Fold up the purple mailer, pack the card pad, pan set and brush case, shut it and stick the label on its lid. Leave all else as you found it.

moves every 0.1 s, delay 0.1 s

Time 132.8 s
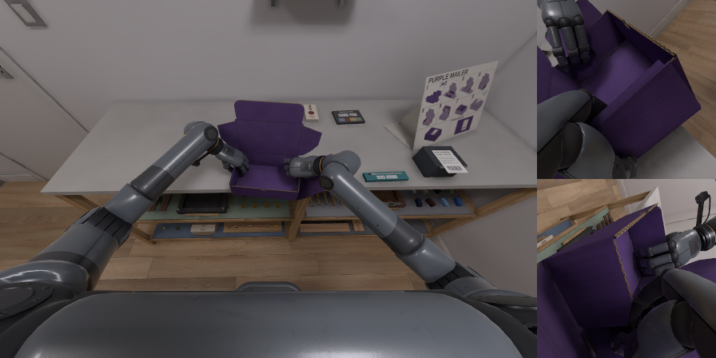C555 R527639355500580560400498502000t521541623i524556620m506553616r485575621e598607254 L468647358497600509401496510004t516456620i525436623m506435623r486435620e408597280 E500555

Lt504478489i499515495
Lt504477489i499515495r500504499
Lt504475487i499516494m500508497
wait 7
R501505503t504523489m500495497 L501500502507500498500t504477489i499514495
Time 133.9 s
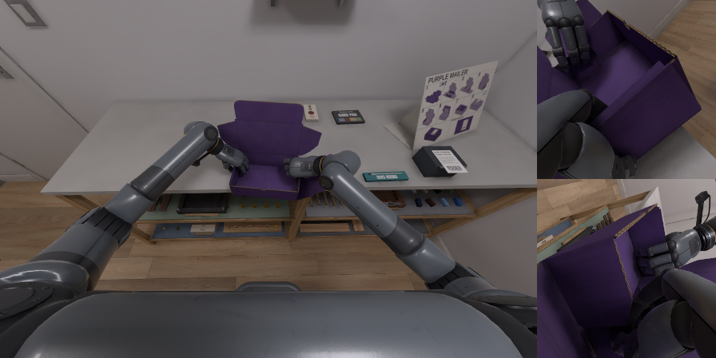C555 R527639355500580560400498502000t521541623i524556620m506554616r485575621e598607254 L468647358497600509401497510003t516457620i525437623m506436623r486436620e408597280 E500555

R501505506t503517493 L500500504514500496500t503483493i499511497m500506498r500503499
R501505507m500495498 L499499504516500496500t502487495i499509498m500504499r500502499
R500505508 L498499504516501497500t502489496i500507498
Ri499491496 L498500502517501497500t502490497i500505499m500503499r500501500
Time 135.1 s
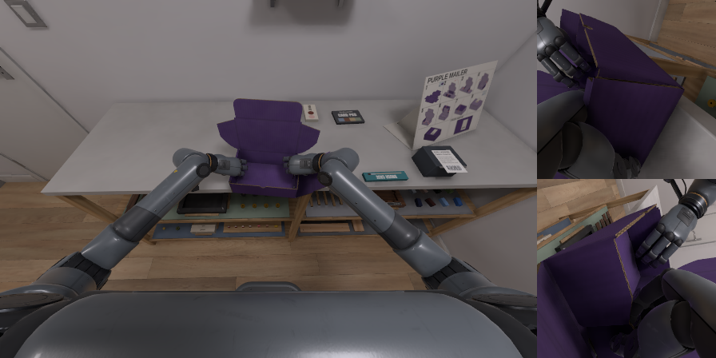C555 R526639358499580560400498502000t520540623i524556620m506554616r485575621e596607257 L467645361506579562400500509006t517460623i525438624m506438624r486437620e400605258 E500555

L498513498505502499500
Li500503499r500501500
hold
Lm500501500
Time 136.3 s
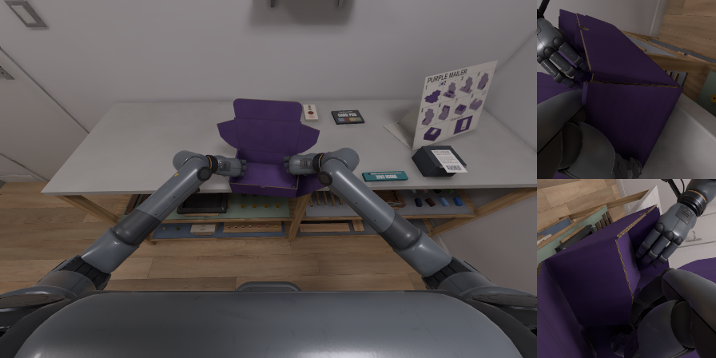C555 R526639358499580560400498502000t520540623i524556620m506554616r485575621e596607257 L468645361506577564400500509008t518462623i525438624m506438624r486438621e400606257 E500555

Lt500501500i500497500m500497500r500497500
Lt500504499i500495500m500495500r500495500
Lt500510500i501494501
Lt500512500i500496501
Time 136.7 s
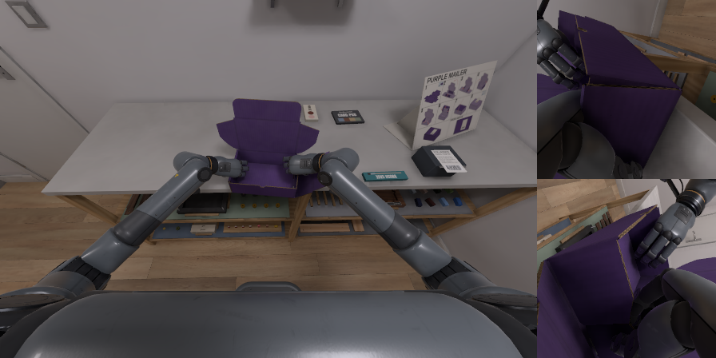C555 R526639358499580560400498502000t520541623i524556620m506554617r485575621e596607257 L468646361506577564400500509018t517468623i525433624m506433624r486433621e400606257 E500555

Li500499501m500499501
Lt499503500
hold
L496510500
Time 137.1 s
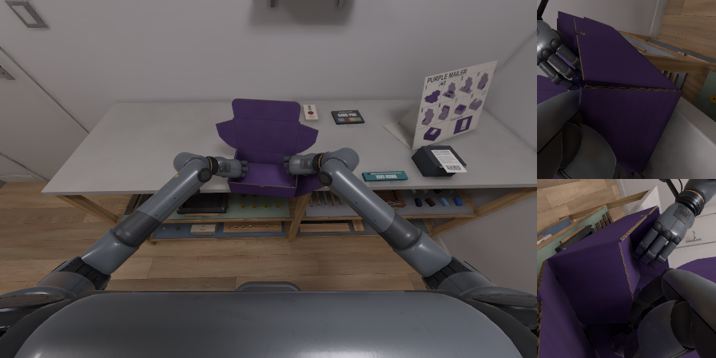C555 R526639358499580560400497502000t520540623i524555620m506554617r485575621e596607257 L468646361506576564400500509028t517476623i525432625m506432625r486432621e400606257 E500555

L496500500
L496489501502501499500
L498478501500501499500i500499500
L501469501495501500500
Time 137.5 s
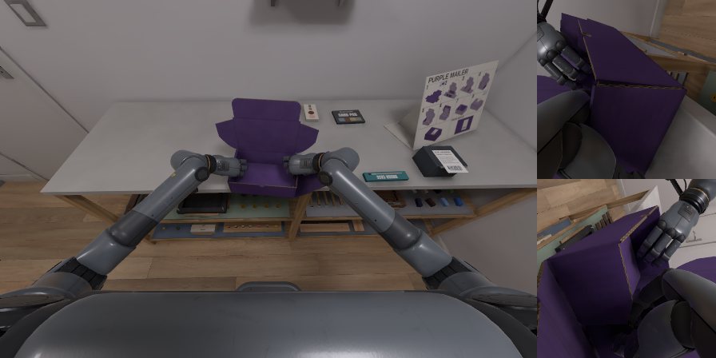C555 R526639358499580560400498502000t520541623i524555620m506554616r485575621e597607256 L467642360506576564400500510026t516475623i525432625m506432625r486432621e400605256 E500555

L502464503489500501500
L501463504485500501500e500485529
L501462504483500501500
L500470503486500501500
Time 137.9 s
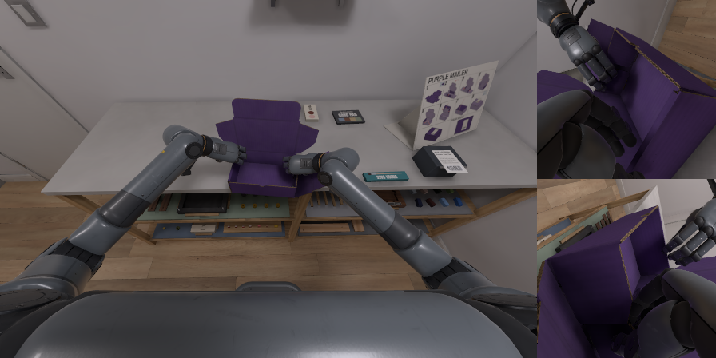C555 R526639358499580560400498502000t520541623i524555620m506554616r485575621e597607256 L468625360505588547401500510027t516475623i525431625m506432625r486432621e398598268 E500555

L499486502
hold
L500501500
hold
R501504501t502509497i500495498m500497499 L503501501498500500500t500506500i501494500m500494500r499493500
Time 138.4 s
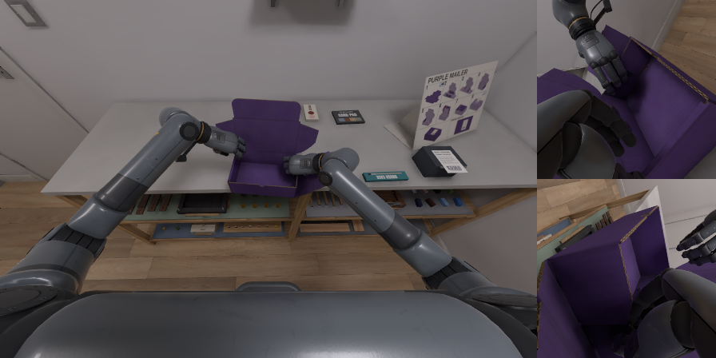C555 R526639358499580560400498502000t520541623i524555620m506554616r485575621e597607256 L467622360505591542401500510027t516475623i525431625m506432625r486432621e398596271 E500555

R501501500t499500500i500499500m500499500 L508501501494500501500t500511500i501489500m500488500r499488500
R501501500500500500500t500499500i500501500m500501500r500501500 L512501500491500501500t500516500i501484500m500483500r499487501
R502501500t500499500i500502500m500502500r500502500 L513501500490500500500t500516500i501485500m500485500r499486500
Rt501499499i500503500m500503500r500503500 L513501499490499500500r499490500
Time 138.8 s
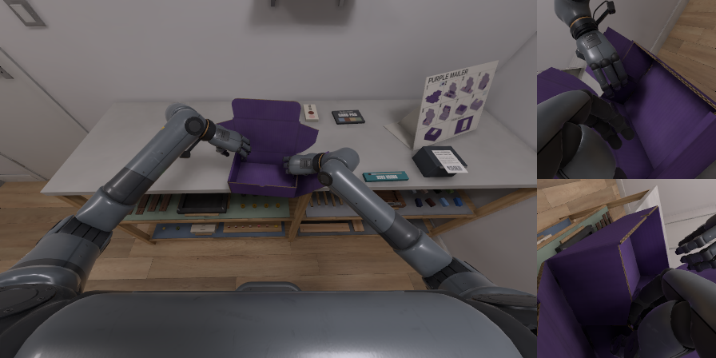C555 R526639357499580560400498502001t520538624i524556620m506555617r485575621e597607256 L471622360504594533401501510052t516487623i527419625m506418625r484420621e400595275 E500555

Rt501498499i500503500m500503500r500504500 L513500499491499501500
R500494499494501501500t499486500i501512503m500512504r499508500 L513500499491500501500r500497500
R501483498483503504500t498480501i502519504m500519506r499512500 L512500500490500500500m500499500
R502475498475504506500t497482500i502518503m500518506r499509500 L513501500490500500500
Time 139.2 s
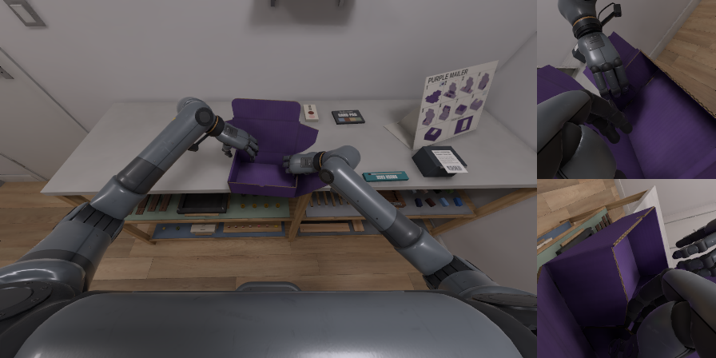C555 R527638357499584554400496503015t520532623i525564622m506563619r484581621e597607257 L476622359503598519400501510067t516495623i527412625m506412625r484412621e405593281 E500555

R502473497472504506500t498490500i501510502m500511504r500503500 L512501500491500501500
R502473497472504506500i500503501m500504502r500498500 L513501499491500500500
R503473496472504506500i500499500m500500501r500496500e493488528 L512500499491500500500
R512476495479506506500t499499500i500498500r500496500 L510508499492500500500
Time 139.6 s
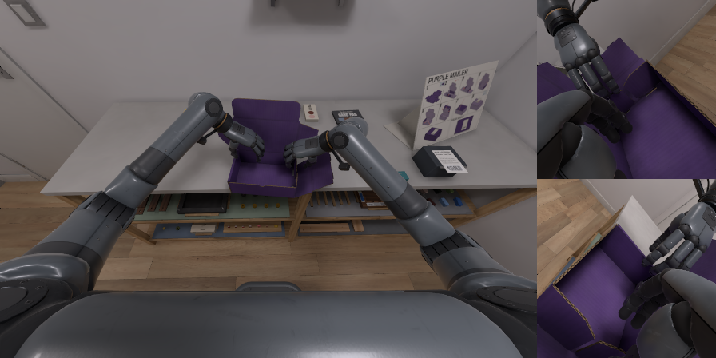C555 R528627354493598517401491513044t517518623i526578625m506578624r484586621e597601269 L482623358502600505400502510067t516496623i527412625m506411625r484411621e411592287 E500555

R528481492491510507500r500496500 L504521500
R541485489499514508500r500495500 L501530499
R545486487502515509500r500495500 L500532499
R546486488503515509500r500495500 L500532499
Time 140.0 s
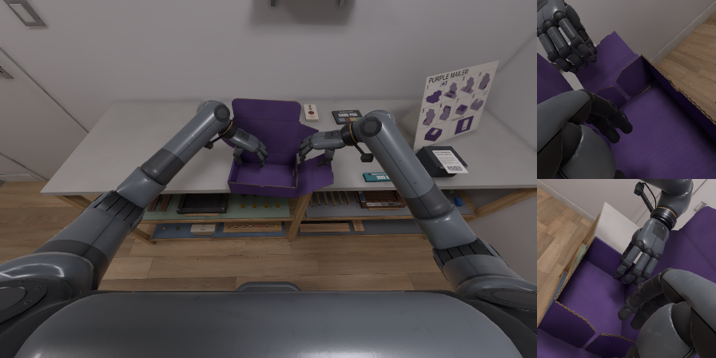C555 R543618349481598508408480533043t517517623i526576625m506577624r484580621e603600261 L484634358502600499400502509067t516496623i527412625m506411625r484411621e415594288 E500555

R545487489503516508500 L500532500
R535490492502512506500 L499529500
R516496496 L499521500
R503500500500501500500 L500514500
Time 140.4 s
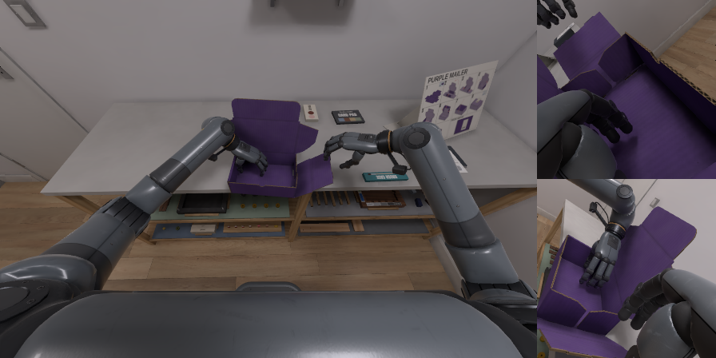C555 R557613346474595515417470546043t517517623i526576625m506577624r485577621e607601248 L483645358502600500400502509067t516496623i527412625m506411625r484411621e416596286 E500555

L500511501
L499508500
R500500500 L499508499
Lt500499501
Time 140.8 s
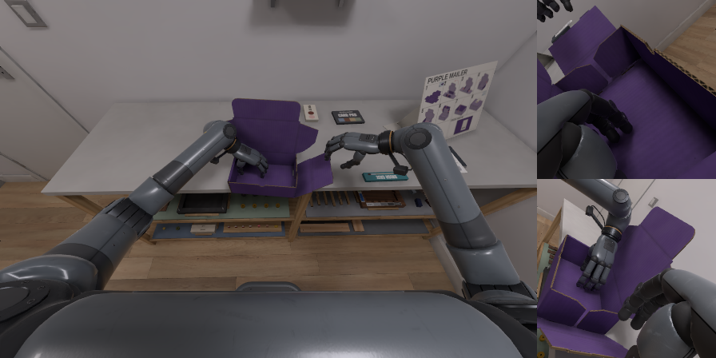C555 R557613346475596515417471547043t517517623i526576625m506577624r485577621e607601248 L484648359502600501400502509068t517496623i527412625m506412624r484411621e417597287 E500555

Lt500498501
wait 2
Lt500497500m500499500
R499501502
hold
Lt500497500
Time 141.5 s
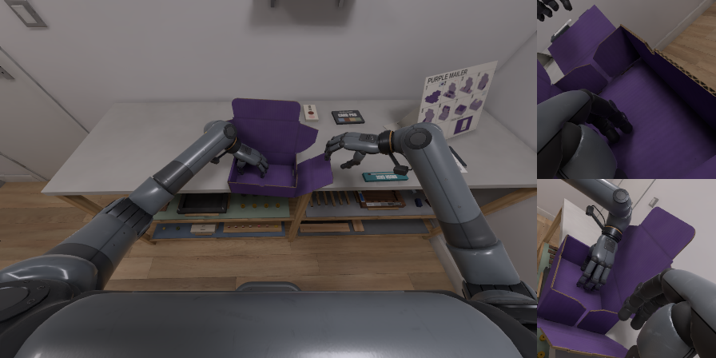C555 R556613346475596515417471547043t517517623i526576625m506577624r485577621e607601248 L484648359501600501400501509068t517496624i527412625m506412624r484411621e417597287 E500555

hold
Lt500496500
R502502502500499501500 Lm500499501
R516512502502492506500 L498507500
R529523503504485511500e492507504 L498506500
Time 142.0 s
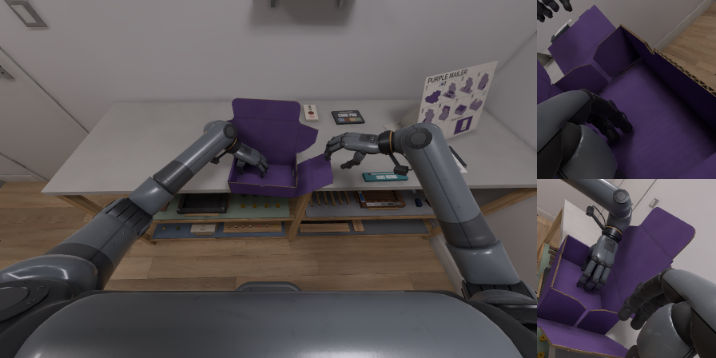C555 R558614347473595515416469545043t517517623i526576625m506577624r485577621e607601248 L484648359502600501400502509068t517496623i527411625m506411624r484411621e418597287 E500555

R531530503505484514500
R524532503505486514500 Lt500497501
R507530503505492512500
R491526503504498510500 L499506500
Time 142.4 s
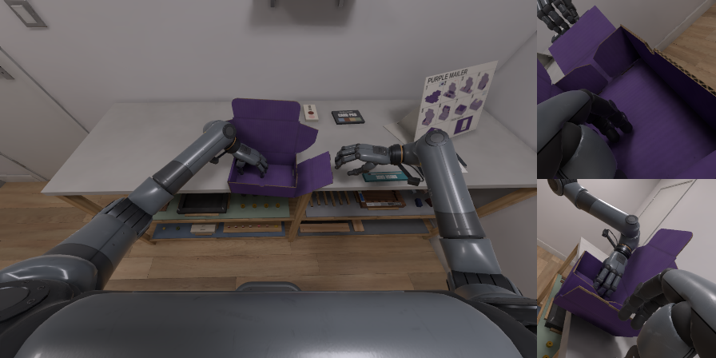C555 R568627347451586513417449523043t517517623i526576625m506577624r485577621e603604251 L484647359502600500400502509068t517496623i527411625m506411625r484411621e417597286 E500555

R481512502
R478497503
R477486503499500497500
R476482503498500495500
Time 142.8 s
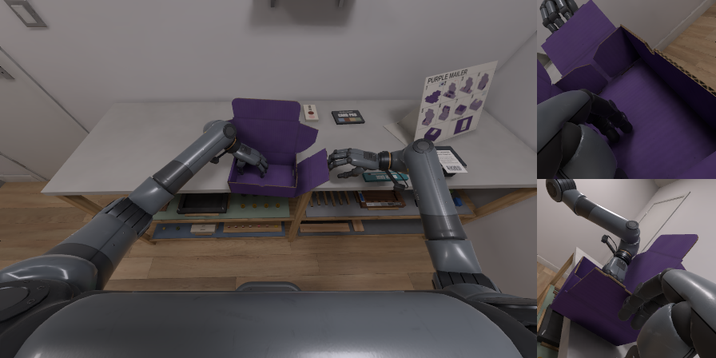C555 R559628348447583515420444522043t517517623i526576625m506576624r485577621e598607252 L484647359502600500400502509068t517495624i527411625m506411625r484411621e417597287 E500555

R473481503497500493500 Lm500501500
R470482504498500492500
R468488505498498491500 Lt499496500
R466495505498496491500
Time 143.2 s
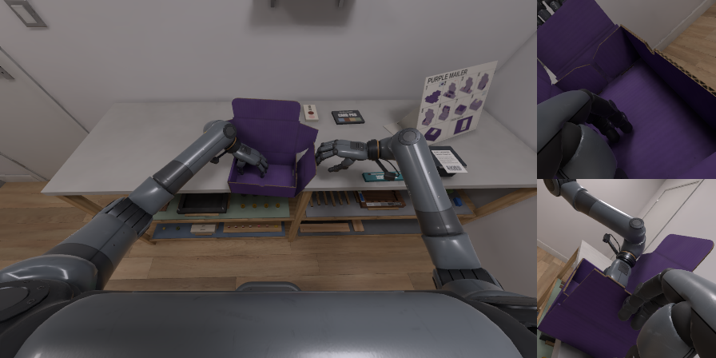C555 R546621349457589512413455522043t517517623i526576625m506576624r485577621e599606256 L484647359502600500400501509068t517495624i527411625m506411625r484411621e417597287 E500555

R466501506498495492500
R466505506498495493500
R470509506499494495500
R474512505500494498500
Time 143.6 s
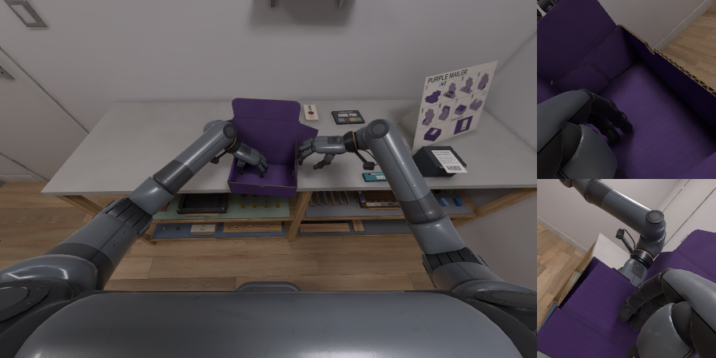C555 R534622351465594507408465517043t517517623i526576625m506576624r485577621e597604263 L484647359502600500400502509068t517495624i527411625m506411625r484411621e417597287 E500555

R481516504500494499500
R486518504500494500500i500502500
R493513503500496500500
R498506501i500503500
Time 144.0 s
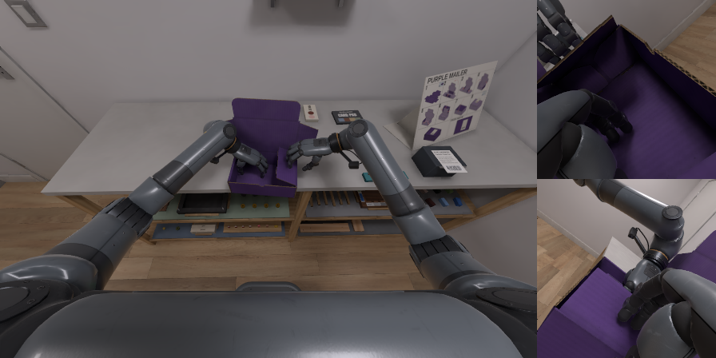C555 R527628352466594504407465509042t517517623i526575624m506576624r485577621e592605269 L484647359502600500400502509068t517496624i527411625m506411625r484411621e417597287 E500555

hold
hold
R499510504502500493500 Lt499495500
R499517507504501487500
